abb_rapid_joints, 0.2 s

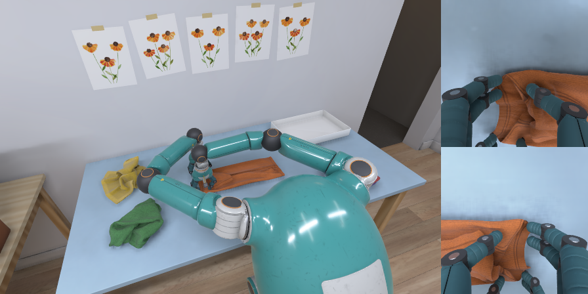R joints 135 -2 -82 57 95 -85 -3, 434 252 28, 11 0 -99, 1 100 0, 34, tips 0 -26 145, 12 25 146, -12 25 147. L joints 105 73 -65 100 -88 91 -39, 546 242 26, 1 -1 -100, -1 -100 1, 33, tips 0 25 146, 12 -25 147, -12 -25 147. Torso joints 322. Base. Camera -324 360 843, 77 -21 -60, -30 -95 -6
T_ROB_R: MoveAbsJ [135.2,-1.8,-82.3,56.7,94.8,-84.8,-2.6], vmax, fine, tool0;
T_ROB_R: g_MoveTo 33.8;
T_ROB_R: Set_thumb [0.0,-25.8,145.2];
T_ROB_R: Set_index [11.5,25.1,146.5];
T_ROB_R: Set_middle [-11.5,25.2,146.5];
T_ROB_L: MoveAbsJ [104.7,73.1,-65.3,99.7,-87.5,90.7,-39.3], vmax, fine, tool0;
T_ROB_L: g_MoveTo 33.5;
T_ROB_L: Set_thumb [0.0,25.3,145.6];
T_ROB_L: Set_index [11.5,-25.2,146.6];
T_ROB_L: Set_middle [-11.5,-25.2,146.6];
Set_torso [321.6];
Set_base [0.0,0.0,0.0];

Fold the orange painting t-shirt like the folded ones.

T_ROB_R: MoveAbsJ [135.0,-1.9,-82.4,56.8,94.5,-84.5,-2.4], vmax, fine, tool0;
T_ROB_R: Set_thumb [0.0,-26.1,145.3];
T_ROB_R: Set_index [11.5,25.4,146.4];
T_ROB_R: Set_middle [-11.5,25.3,146.4];
T_ROB_L: MoveAbsJ [104.5,73.1,-65.3,99.7,-87.6,90.5,-39.4], vmax, fine, tool0;
T_ROB_L: Set_thumb [0.0,25.6,145.6];
T_ROB_L: Set_index [11.5,-25.1,146.6];
T_ROB_L: Set_middle [-11.5,-25.1,146.7];
